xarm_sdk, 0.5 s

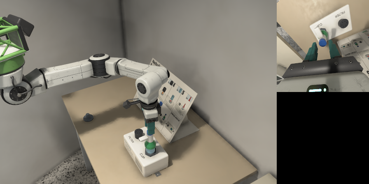R 672 -409 1001, 1 0 -100, 55 84 0, 39. Base. Camera 120 -950 1758, 55 59 -59, 71 -70 -5
arm.set_servo_cartesian([672.0, -408.9, 1001.2, 179.9, 0.3, 147.0])
arm.set_gripper_position(352)
base.move(0.0, 0.0, 0.0)

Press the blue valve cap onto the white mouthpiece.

arm.set_servo_cartesian([635.9, -384.7, 1047.8, 179.8, 0.2, 146.9])
arm.set_gripper_position(632)
base.move(-0.1, 0.0, 0.0)
